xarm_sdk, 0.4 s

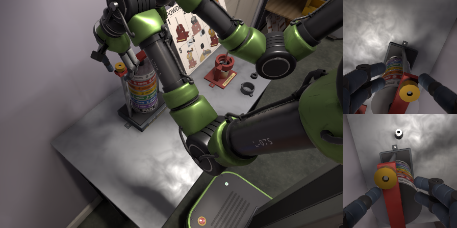R 577 -7 313, 0 0 -100, -100 5 0, 45, tips 0 -35 147, 12 27 146, -12 27 146. L 571 149 313, 0 0 -100, 97 23 0, 44, tips 0 34 146, 12 -27 146, -12 -27 147. Base. Camera 169 432 785, 34 -45 -82, -78 -62 2
right.set_servo_cartesian([577.2, -6.7, 313.2, 179.9, 0.0, -92.9])
right.set_gripper_position(300)
right.move_thumb(0.0, -34.7, 146.9)
right.move_index(11.5, 26.9, 146.4)
right.move_middle(-11.5, 26.9, 146.1)
left.set_servo_cartesian([571.3, 149.4, 313.4, -179.8, -0.1, 103.0])
left.set_gripper_position(298)
left.move_thumb(0.0, 34.4, 146.1)
left.move_index(11.5, -27.1, 146.4)
left.move_middle(-11.5, -26.7, 146.7)
base.move(0.0, 0.0, 0.0)

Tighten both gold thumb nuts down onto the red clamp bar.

right.set_servo_cartesian([591.6, -27.8, 314.8, 180.0, 0.1, -92.9])
right.set_gripper_position(264)
right.move_thumb(0.0, -28.8, 145.7)
right.move_index(11.5, 27.1, 146.4)
right.move_middle(-11.5, 27.0, 146.1)
left.set_servo_cartesian([590.8, 133.6, 313.4, -179.9, 0.0, 103.0])
left.set_gripper_position(258)
left.move_thumb(0.0, 28.8, 145.6)
left.move_index(11.5, -26.9, 146.4)
left.move_middle(-11.5, -26.7, 147.0)
base.move(0.0, -0.2, 0.0)
